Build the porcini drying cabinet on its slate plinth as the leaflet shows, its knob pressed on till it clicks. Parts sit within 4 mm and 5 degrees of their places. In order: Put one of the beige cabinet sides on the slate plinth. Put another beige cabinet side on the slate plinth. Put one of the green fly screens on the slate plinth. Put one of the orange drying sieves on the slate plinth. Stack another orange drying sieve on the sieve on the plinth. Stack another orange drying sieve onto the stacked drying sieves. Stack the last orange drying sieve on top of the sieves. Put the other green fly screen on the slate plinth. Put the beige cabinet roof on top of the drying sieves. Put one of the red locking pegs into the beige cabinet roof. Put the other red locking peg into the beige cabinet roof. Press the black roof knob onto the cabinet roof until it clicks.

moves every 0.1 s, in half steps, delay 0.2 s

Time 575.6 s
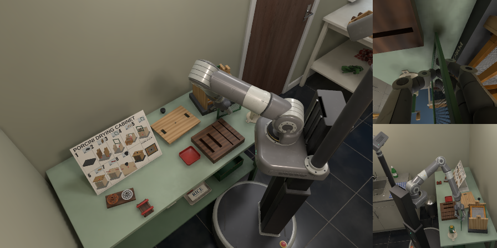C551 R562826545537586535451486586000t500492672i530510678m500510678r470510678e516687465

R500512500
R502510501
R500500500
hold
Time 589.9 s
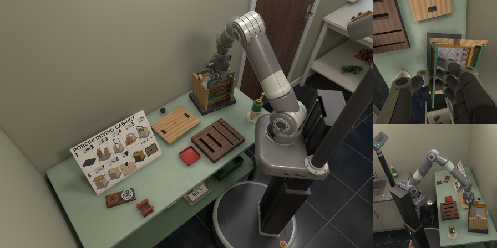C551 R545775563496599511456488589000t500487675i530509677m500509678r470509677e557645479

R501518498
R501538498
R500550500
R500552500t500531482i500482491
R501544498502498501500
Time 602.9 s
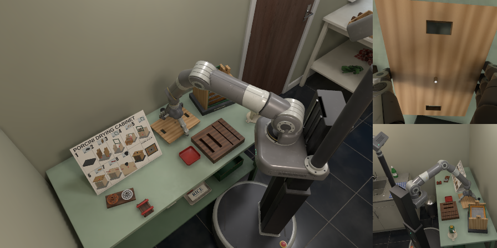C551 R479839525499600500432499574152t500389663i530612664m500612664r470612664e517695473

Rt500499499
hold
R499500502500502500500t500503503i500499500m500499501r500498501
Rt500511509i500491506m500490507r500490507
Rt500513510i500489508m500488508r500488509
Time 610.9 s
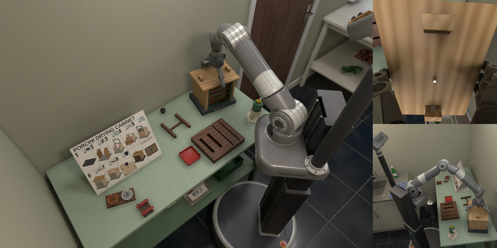C551 R542791584500600501457499590152t500388663i530609665m500609665r470609665e551668500

hold
R500492500
R500478500
R500462500
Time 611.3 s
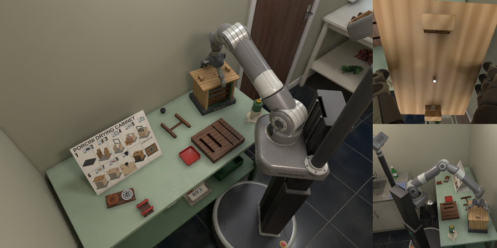C551 R542791584500600501457499590152t500385659i530613663m500613663r470613663e551668500

R501452498
R501450498
R498460499
R498474499
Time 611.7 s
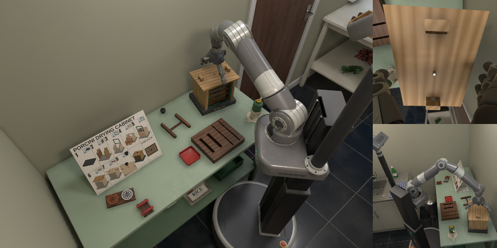C551 R542783584500600502457499590152t500385659i530614663m500613663r470613663e552664498

R500488500
hold
hold
hold
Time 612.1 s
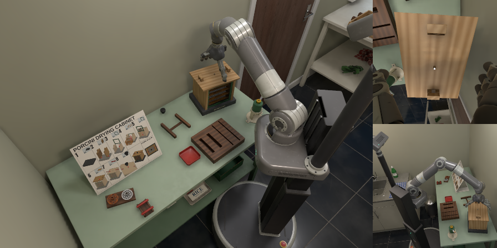C551 R542777583500600502457499590152t500385659i530614663m500613663r470613663e553661496

Rt500500501i500501500r500502499
Rt500505505i500503499m500495504r500504499
Rt500513511i500505498m500487510r500504499
Rt500520514i500505498m500481513r500509495
Rt500519513i500508496m500482512r500507496
Rr500503499
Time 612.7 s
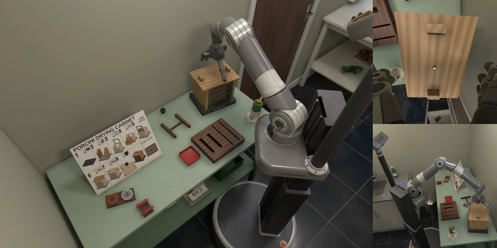C551 R542777584500600501457499590152t500390665i530618661m500606669r470617662e553662496

Ri500503498r500502499
Ri500501499r500501499
hold
R494500490504498502500t500509500m500492500r500501499
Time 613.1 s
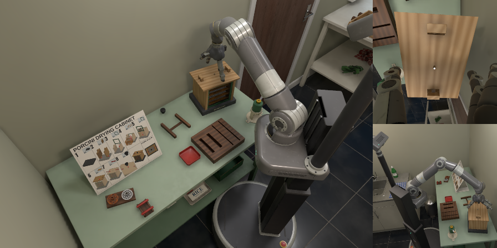C551 R542777584500600501457499590152t500405675i530625657m500592678r470623658e553662496

R485500469510498507500t500512500m500487500
R476498444517498511500t500511499
R468498424525498513500t500509499m500490499
R462498411528498515500t500508499m500489499
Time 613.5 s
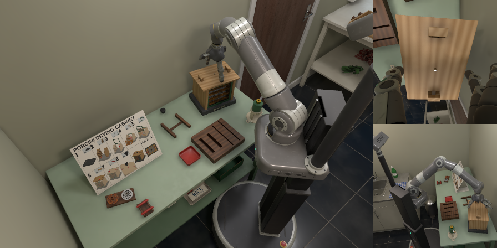C551 R540777579497600506456493589142t500416677i530625657m500581679r470625657e554655489

R458500405525498516500t500508500m500489500
R459502403520496513500t500507500m500488500
R459502403515496510500t500507500m500487500
R455500406507496508500t500507500m500488500
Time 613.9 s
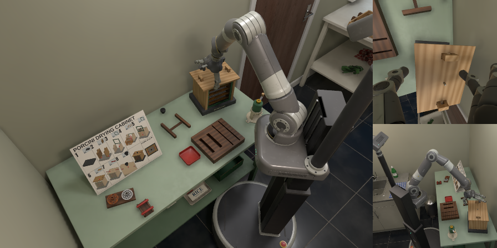C551 R532777562486596524457472586122t500424676i530625656m500570678r470625657e558643476

R454500407500496504500t500507499m500488500
R454500407495496502500t500508499m500488500
R453500406491496500500t500509499m500488500
R454500407489496499500t500509500m500488500
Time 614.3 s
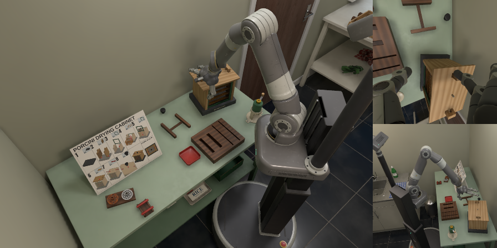C551 R521777539479593529456464582098t500433676i530625656m500554678r470624657e562634462

R455500406489496499500t500510500m500488500e479496446
R454500407489496499500t500510500m500488500e484496446
R453500406491494500500t500510500m500488500
R454500407491494500500t500512500m500488500
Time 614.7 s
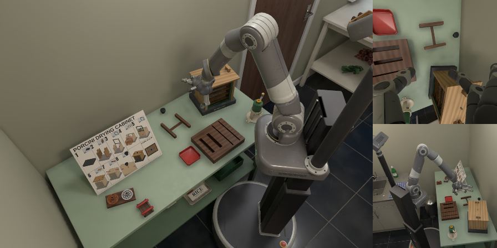C551 R512777520478595523454469583077t500441676i530625656m500542678r470624657e559633452

R454500407490496501500t500512500m500488500
R454500407492496502500t500512500m500489500
R454500407494496503500t500512500m500495500
R455500406494496503500t500512500m500496500
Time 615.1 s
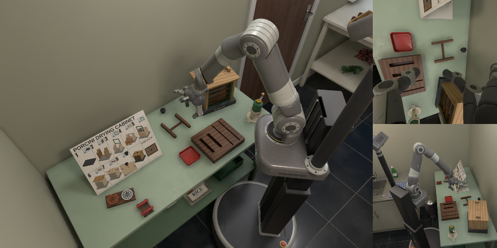C551 R501777496477596515451475583048t500455676i530625656m500526678r470624657e558632440

R455500406494496503500t500512500
R455502406494494503500t500512500
R455506406t500505500m500498499
R454510407496496503500t500509497i500496504m500483494r500496503
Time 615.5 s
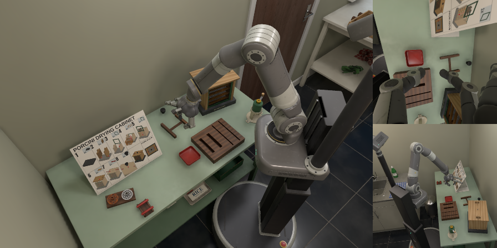C551 R491777475475596511449477583030t500468676i530625656m500521678r470624657e557633432

R454514407496496503500t500505500i500500501m500500501r500501500
R455522410497496501500t500509497i500497502m500489496r500498502
R455528410500496500500t500498501i500501499m500509503r500502499
R457534411501496498500t500500501i500502498
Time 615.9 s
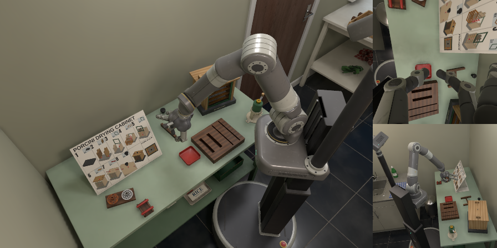C551 R482779457473596508447479582013t500476675i530624658m500512675r470623658e555635424

R459540412501496498500e466542427
R460544415504498497500e467550423
R459550416505498496500e468556424
R459554419505498496500e472564426
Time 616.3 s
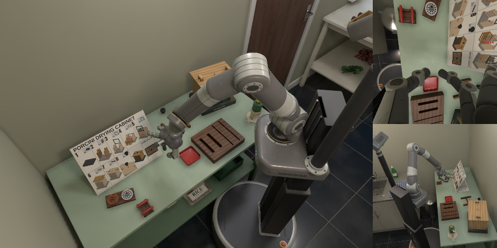C551 R472787437475596508444479580020t500477675i530622659m500519678r470625657e547643409

R461554420505496496500e476568426
R462554418505496496500
R462554418505498496500
R461556420505498496500
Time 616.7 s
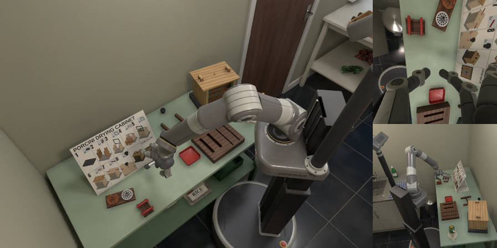C551 R464799418479597511442478578020t500477676i530622659m500520678r470625657e541657392

R461556420505498496500
R460554422505498496500
R462552423505496496500
R467548430504496497500
